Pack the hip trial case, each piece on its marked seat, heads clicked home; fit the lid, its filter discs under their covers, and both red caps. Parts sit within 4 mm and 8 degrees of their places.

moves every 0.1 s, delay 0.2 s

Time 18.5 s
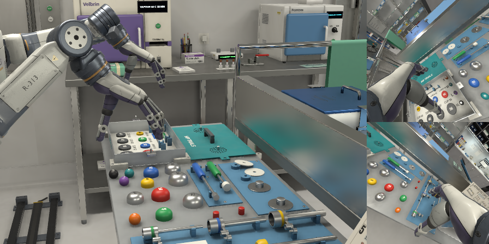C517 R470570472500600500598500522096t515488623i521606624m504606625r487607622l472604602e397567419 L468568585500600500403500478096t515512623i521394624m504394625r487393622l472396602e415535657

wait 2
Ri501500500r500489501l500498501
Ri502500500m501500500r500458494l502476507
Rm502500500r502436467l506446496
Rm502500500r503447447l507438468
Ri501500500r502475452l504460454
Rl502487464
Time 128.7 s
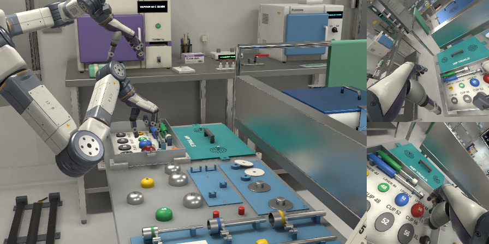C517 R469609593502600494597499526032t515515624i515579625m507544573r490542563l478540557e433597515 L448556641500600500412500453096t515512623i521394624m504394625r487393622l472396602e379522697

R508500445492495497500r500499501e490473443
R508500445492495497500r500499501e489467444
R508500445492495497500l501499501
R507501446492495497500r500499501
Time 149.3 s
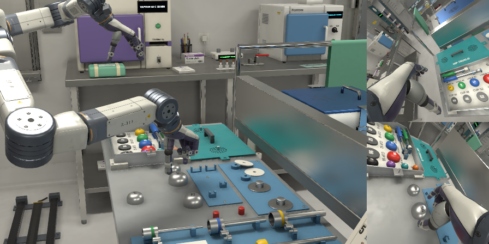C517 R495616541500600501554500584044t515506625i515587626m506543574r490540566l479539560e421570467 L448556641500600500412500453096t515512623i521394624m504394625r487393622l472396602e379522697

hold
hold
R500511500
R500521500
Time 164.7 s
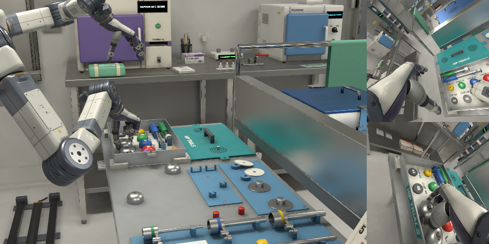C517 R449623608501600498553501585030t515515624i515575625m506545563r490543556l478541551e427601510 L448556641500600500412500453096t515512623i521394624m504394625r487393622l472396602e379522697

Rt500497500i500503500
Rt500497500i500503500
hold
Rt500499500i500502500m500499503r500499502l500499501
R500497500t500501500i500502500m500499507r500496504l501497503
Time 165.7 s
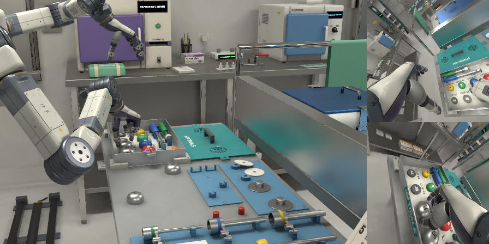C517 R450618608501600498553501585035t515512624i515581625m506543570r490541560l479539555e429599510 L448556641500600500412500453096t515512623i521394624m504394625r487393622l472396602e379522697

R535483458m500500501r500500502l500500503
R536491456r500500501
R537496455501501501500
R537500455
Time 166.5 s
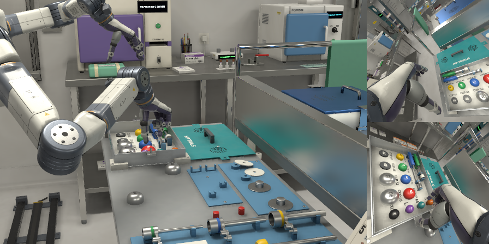C517 R478606575500600499554500584037t515511624i515583625m506543574r490540566l478539559e431580483 L448556641500600500412500453096t515512623i521394624m504394625r487393622l472396602e379522697

R519524478
R509520489
R503511497
R500505500
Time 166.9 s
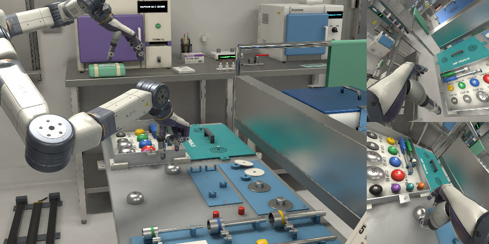C517 R489614561500600500554500584037t515511624i515583625m506543574r490540566l478539559e427576476 L448556641500600500412500453096t515512623i521394624m504394625r487393622l472396602e379522697

hold
hold
hold
R500509500
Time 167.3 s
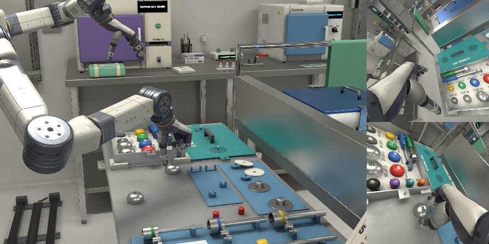C517 R490617560500600500554500584037t515511624i515583625m506543574r490540566l478539559e426577476 L448556641500600500412500453096t515512623i521394624m504394625r487393622l472396602e379522697

R500518500
R500519500
R500515501t500505500i500495500
R500510500
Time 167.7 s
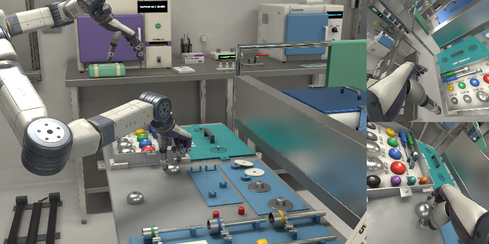C517 R490622560500600500554500584037t515511624i515583625m506543574r490540566l478539559e426578476 L448556641500600500412500453096t515512623i521394624m504394625r487393622l472396602e379522697

R500505500i500495500
Rt500504500i500495500
Rt500504500i500495500
R500500500i500495500
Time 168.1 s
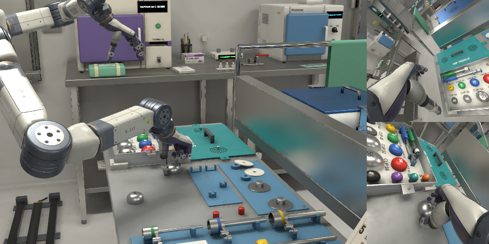C517 R490625560500600500554500584030t515515624i515578625m506543574r490540566l478539559e425580477 L448556641500600500412500453096t515512623i521394624m504394625r487393622l472396602e379522697

Rt501500500i500498500
Rt501505499i501494499m500500499r500500499
Rt501509498i501490498m500500497r500500497l501500497
Rt500512498i501488498
Rm500500497r500500497
Rt500512498i501488498m500500497r500500497l501501498
R500499500m500500497l501501498
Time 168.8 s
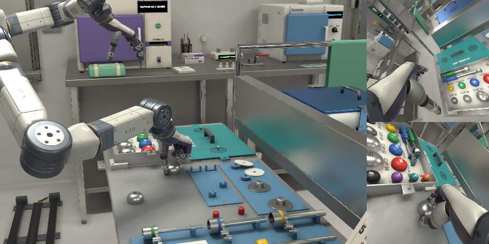C517 R490625560500600500554500584026t515517624i515574625m506544571r490540563l479539557e425580477 L448556641500600500412500453096t515512623i521394624m504394625r487393622l472396602e379522697

R500496500m500500497r500500497l500500498
R500487500m500500497r500500497l500500498
R498478502
R492468511m500500497r500501497l500501498
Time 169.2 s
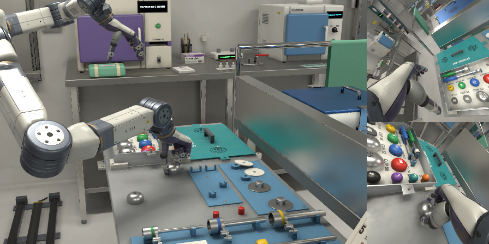C517 R490624560500600500554500584026t515518624i515574625m506544568r490540560l479540554e425580477 L448556641500600500412500453096t515512623i521394624m504394625r487393622l472396602e379522697

R485462522
R478467534
R473478541m500501498r499501499l500501499
R470486545
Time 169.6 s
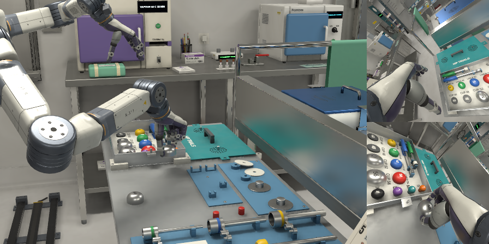C517 R486610566500600500554499584026t515518624i515574625m506544565r490541557l479541552e428577477 L448556641500600500412500453096t515512623i521394624m504394625r487393622l472396602e379522697

R469491545
R468495546r500502499
R468498547
R469500546
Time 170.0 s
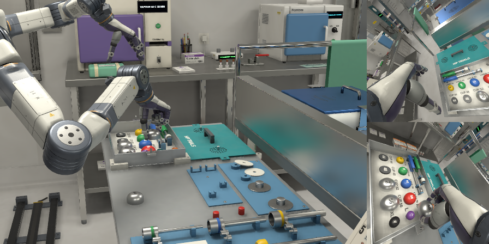C517 R473605585500600500554500584027t515518624i515574625m506545563r490542557l478542551e433583489 L448556641500600500412500453096t515512623i521394624m504394625r487393622l472396602e379522697

R469502547
R469504547
R469507546
R470513544
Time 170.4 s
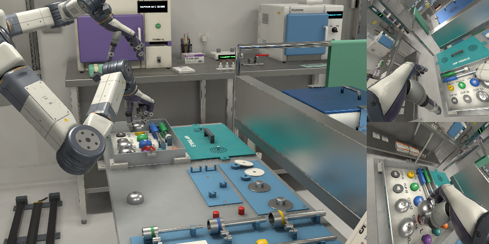C517 R460605604500600500554500584027t515518624i515574625m506545563r490543556l478542551e436591506 L448556641500600500412500453096t515512623i521394624m504394625r487393622l472396602e379522697

R472520541
R479526530
R487528518
R494521507
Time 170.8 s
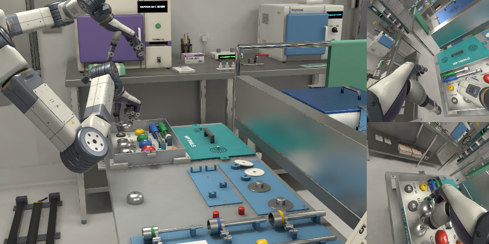C517 R447612622500600500554500584027t515518624i515574625m506545563r490543556l478542551e434598524 L448556641500600500412500453096t515512623i521394624m504394625r487393622l472396602e379522697

R499511501
R500504499
R500501500
hold
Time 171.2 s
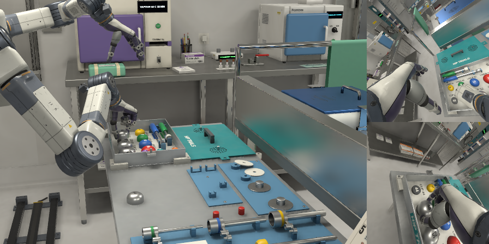C517 R445620625500600500554500584027t515518624i515574625m506545563r490543556l478542551e430601527 L448556641500600500412500453096t515512623i521394624m504394625r487393622l472396602e379522697

hold
R501502501
R501505501499500499500
R500507501
R500508500
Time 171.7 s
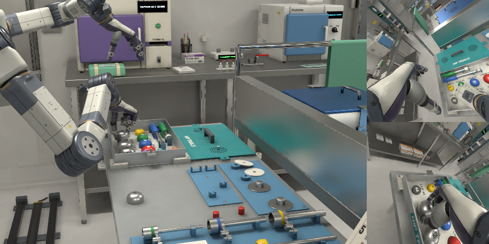C517 R445620625500600500554500584027t515518624i515574625m506545563r490543556l478542551e430601527 L448556641500600500412500453096t515512623i521394624m504394625r487393622l472396602e379522697

R500508500
R500506500t500509499i501491499
Rt500503500i500497500
Rt500499500i500501500
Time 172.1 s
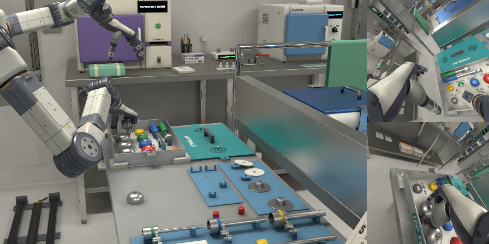C517 R445623625501600499554500584027t515518624i515574625m506545563r490543556l478542551e429602526 L448556641500600500412500453096t515512623i521394624m504394625r487393622l472396602e379522697

Rt500497500i500503500
hold
hold
Rt501500500i500502500m500499502r500499502l500499501
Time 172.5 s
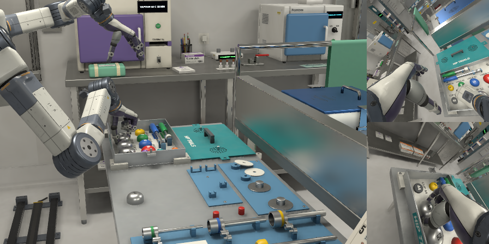C517 R445624625501600499554500584030t514515624i515576625m506545563r490543556l478542551e429602526 L448556641500600500412500453096t515512623i521394624m504394625r487393622l472396602e379522697

R500498499m500499506r500497503
R501487498m500498507r500497505l501498505
R502474493500502500500t500498500i500503500m500499507r500499506l500500504
R506467480501506500500m500500505r500500505l500499503
R510468467502510501500m500501504r500499503l500500502
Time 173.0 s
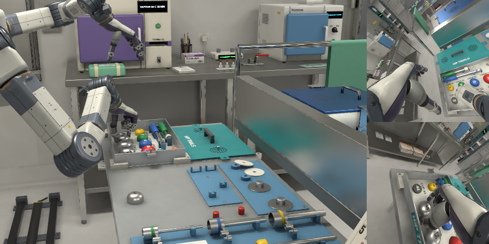C517 R446620625501600499554500584031t515515624i515578625m506543569r490540560l478540554e429602526 L448556641500600500412500453096t515512623i521394624m504394625r487393622l472396602e379522697

R514475457502514501500r500500502
R515483453502517500500r500500502l501500502
R514491455501519500500
R513494458501520501500l500500502
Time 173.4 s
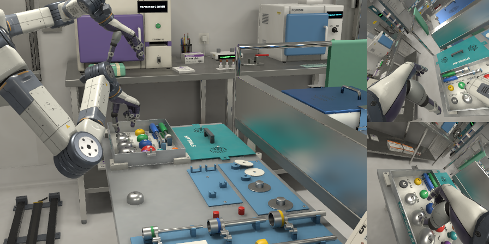C517 R450608610500600502567498574034t515513624i515581625m506543574r490540564l478540557e431599519 L448556641500600500412500453096t515512623i521394624m504394625r487393622l472396602e379522697

R513497461502519501500r500500501
R513499462502519500500
R513500462502519500500l501499501
R512500463502519501500e489494474
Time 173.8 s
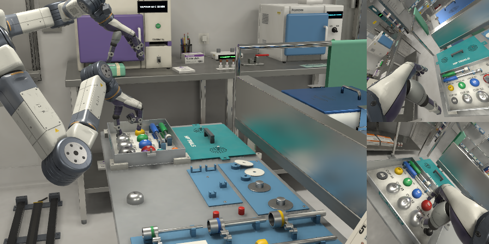C517 R456606593501600505585497553034t515513624i515581625m506544574r490540566l478540559e427598506 L448556641500600500412500453096t515512623i521394624m504394625r487393622l472396602e379522697

R512500464502519501500
R512500464502519500500
R512500463501519500500
R511500463501519500500
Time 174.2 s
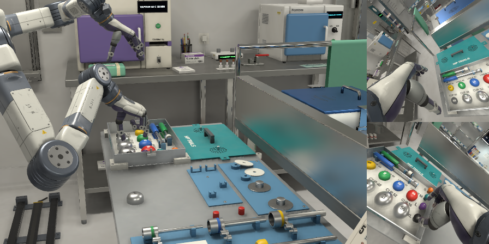C517 R461606577502600509596496527034t515513624i515581625m506544574r490540566l479539560e422596494 L448556641500600500412500453096t515512623i521394624m504394625r487393622l472396602e379522697

R512501463502519500500
R512501463502519500500
R510500460502518501500
R509500458502519501500
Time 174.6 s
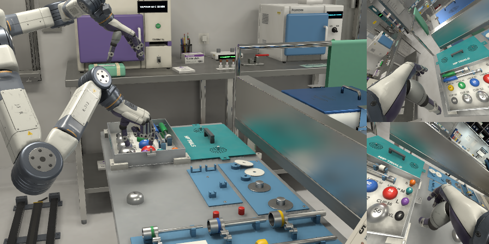C517 R467606562504599511600496499034t515513624i515581625m506544574r490540566l479539560e416594485 L448556641500600500412500453096t515512623i521394624m504394625r487393622l472396602e379522697

R507501456502519500500e481491479
R505502455501519500500
R502503452501519500500
R499504450502519500500
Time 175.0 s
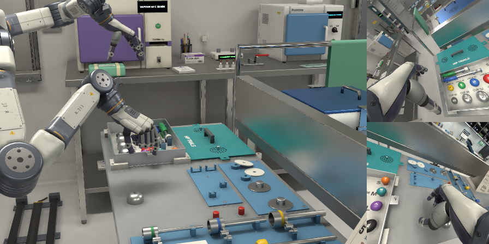C517 R470606546506599513597497475034t515513624i515581625m506544574r490540566l479539560e408592477 L448556641500600500412500453096t515512623i521394624m504394625r487393622l472396602e379522697

R494508448502518500500
R490513449501516501500
R490519461501511500500
R493523474500508500500
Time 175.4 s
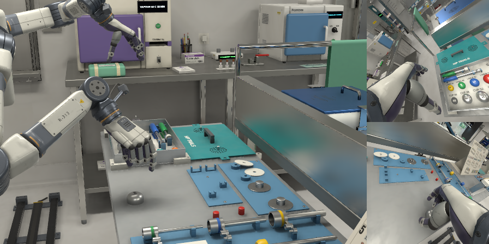C517 R470608525509599514586499450034t515513624i515581625m506544574r490540566l479539560e394590470 L448556641500600500412500453096t515512623i521394624m504394625r487393622l472396602e379522697

R496518487
R499510496
R500505500e498498498
R500502500
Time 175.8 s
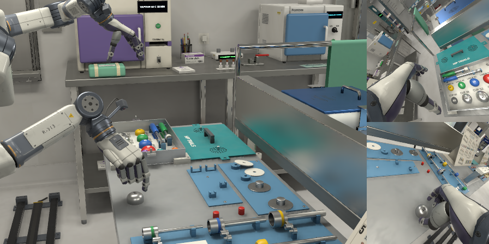C517 R467616513511598514580500439034t515513624i515581625m506544574r490540566l479539560e380591469 L448556641500600500412500453096t515512623i521394624m504394625r487393622l472396602e379522697

hold
hold
R500509501
R500517501
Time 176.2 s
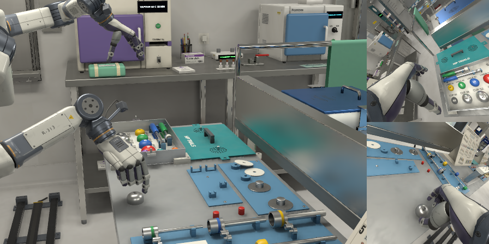C517 R467617512511599513580500439034t515513624i515581625m506544574r490540566l479539560e380590468 L448556641500600500412500453096t515512623i521394624m504394625r487393622l472396602e379522697

R499518500
R499513500t500505500i500495500
R499509500
R500505500t500505500i500495500
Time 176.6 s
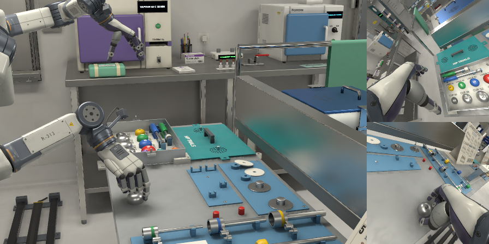C517 R467623513510599513580500440034t515513624i515581625m506544574r490540566l479539560e378591469 L448556641500600500412500453096t515512623i521394624m504394625r487393622l472396602e379522697

Rt500504500i500495500
R500501500t500503500i500494500
Rt500503500i500494500
Rt500501500i501497500
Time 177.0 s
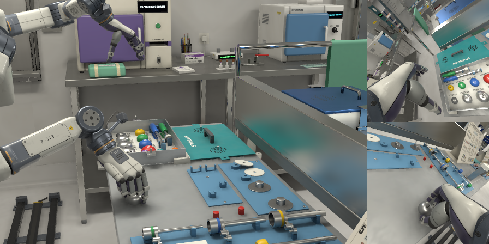C517 R467625513511599513580500440026t515518624i515575626m506544574r490540566l479539560e377592470 L448556641500600500412500453096t515512623i521394624m504394625r487393622l472396602e379522697

Rt500506499i501494499m500500499r500500498l500500498
Rt501511498i502490498m500500497r500500497l500500497
Rt501512498i501489497l501500497
Rt501513498i501488497m500500497r500500497l501501497
Ri501488498m500500497r500500497
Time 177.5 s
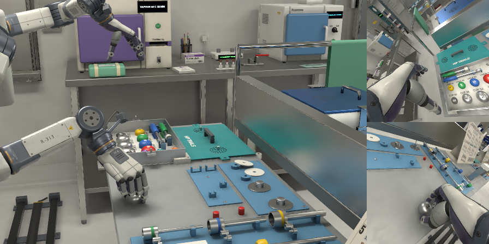C517 R467625513511599513580500440024t515519624i515573626m506544573r490540565l479539558e377592470 L448556641500600500412500453096t515512623i521394624m504394625r487393622l472396602e379522697

R500498500m500500497l500500498
R500496500m500500497r500500497l500500498
R501488500
R501478503m500500497r500501497l500501498e511495495
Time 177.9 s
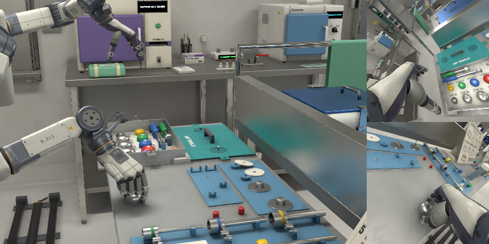C517 R467625513510599514580500440024t515520624i515573625m506544569r490540562l479540555e377592470 L448556641500600500412500453096t515512623i521394624m504394625r487393622l472396602e379522697

R504467514500497500500e525495496
R508462526500494500500e539497500
R510468539500491500500t501512498i501488498m500501498r500501498l500501498e548499505
R510478548500488500500
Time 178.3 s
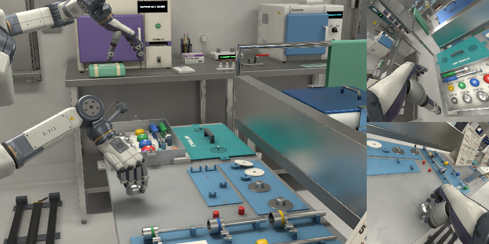C517 R467616515511598514580500441022t515520624i515572625m506544566r490541558l479540553e382591469 L448555641500600500412500453096t515512623i521394624m504394625r487393622l472396602e379522697

R507487553500486501500
R502491555500485501500m500501499r499501499
R497495556501484500500
R493497556501482500500
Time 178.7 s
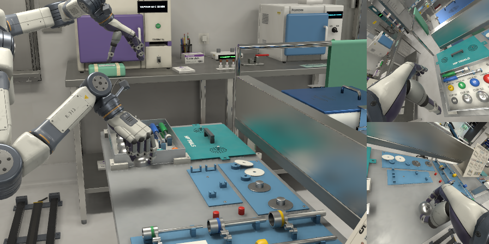C517 R471606534508599515589500454023t515520624i515572626m506545564r490541557l478541551e402591474 L449556641500600500412500453096t515512623i521394624m504394625r487393622l472396602e379522697

R489499555501481500500
R486500554501481500500
R485500552501481500500e518509528
R485500550500480500500
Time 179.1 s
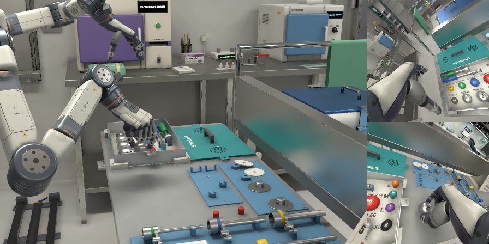C517 R468605557504599516598500478023t515520624i515572626m506545563r490542556l478541551e415595485 L448556641500600500412500453096t515512623i521394624m504394625r487393622l472396602e379522697

R485500548500480501500
R485500548501480501500
R486500547501481500500
R486500546501481500500
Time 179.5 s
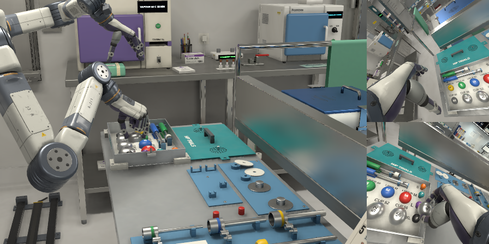C517 R461605579499599516600500506023t515520624i515572626m506545563r490542556l478541551e422599498 L448556641500600500412500453096t515512623i521394624m504394625r487393622l472396602e379522697

R485500547501480500500
R485500548501480500500
R486500550500481500500
R485502551500481500500e511498535
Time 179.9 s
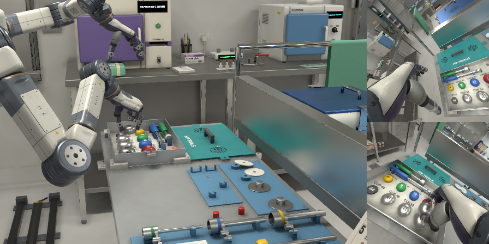C517 R455605598494599516594500534023t515520624i515572626m506545563r490542556l478541551e427601511 L448556641500600500412500453096t515512623i521394624m504394625r487393622l472396602e379522697

R485504552501482500500e509497535
R485507552501483500500
R485513552501485501500
R487520548501487500500
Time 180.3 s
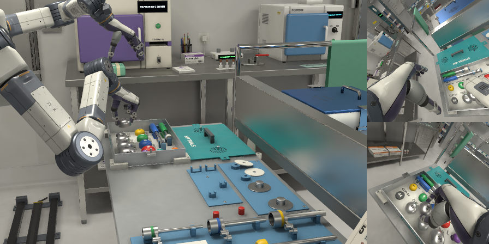C517 R448606620490599513581500559023t515520624i515572626m506545563r490542556l478541551e431601527 L448556641500600500412500453096t515512623i521394624m504394625r487393622l472396602e379522697

R490526535501491500500
R494528520501496500500
R497522508
R500512502500500500500
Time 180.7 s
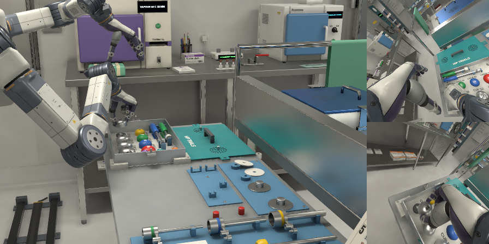C517 R442613639488599511568500573023t515520624i515572626m506545563r490542556l478541551e430601540 L448556641500600500412500453096t515512623i521394624m504394625r487393622l472396602e379522697

R500505500
hold
R500500499501500500500
hold
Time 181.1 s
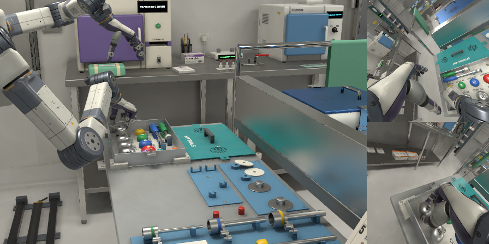C517 R441620642487599511567500574023t515520624i515572626m506545563r490542556l478541551e428603540 L448556641500600500412500453096t515512623i521394624m504394625r487393622l472396602e379522697

hold
R501501501499500500500
R502502502
R501503502499500500500
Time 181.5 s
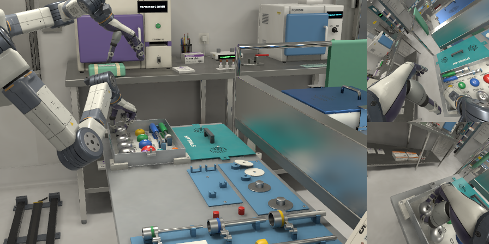C517 R441620642487598512567500574023t515520624i515572626m506545563r490542556l478541551e428603540 L448556641500600500412500453096t515512623i521394624m504394625r487393622l472396602e379522697

R500503501
R500505500
R500506499
R500507499t502512498r500501500
